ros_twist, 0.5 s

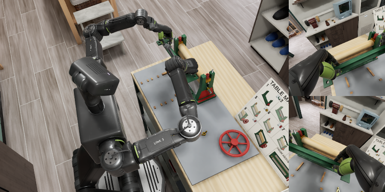R 484 189 257, -5 33 -94, 99 14 0, 2, tips 16 34 124, 18 57 126, 7 45 62, -10 42 56, -22 42 51. L 452 395 257, 5 -33 -94, -99 -14 0, 2, tips 16 -34 124, 17 -57 126, 6 -45 62, -11 -43 56, -22 -42 51. Base. Camera 161 -618 1310, 6 56 -82, 96 -26 -11

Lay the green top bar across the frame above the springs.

right_twist: {linear: {x: 0.149, y: 0.008, z: 0.040}, angular: {x: 0.00, y: 0.00, z: 0.00}}
right_gripper: {position: 0.001}
right_thumb: {thumb_x: 0.000, thumb_y: 0.000, thumb_z: 0.000}
right_index: {index_x: 0.000, index_y: 0.000, index_z: 0.000}
right_middle: {middle_x: 0.000, middle_y: 0.000, middle_z: 0.000}
right_ring: {ring_x: 0.000, ring_y: 0.000, ring_z: 0.000}
right_little: {little_x: 0.000, little_y: 0.000, little_z: 0.000}
left_twist: {linear: {x: 0.151, y: 0.008, z: 0.045}, angular: {x: 0.00, y: 0.00, z: 0.00}}
left_gripper: {position: 0.000}
left_thumb: {thumb_x: 0.000, thumb_y: 0.000, thumb_z: 0.000}
left_index: {index_x: 0.000, index_y: 0.000, index_z: 0.000}
left_middle: {middle_x: 0.000, middle_y: 0.000, middle_z: 0.000}
left_ring: {ring_x: 0.000, ring_y: 0.000, ring_z: 0.000}
left_little: {little_x: 0.000, little_y: 0.000, little_z: 0.000}
cmd_vel: {linear: {x: 0.000, y: 0.000}, angular: {z: 0.000}}
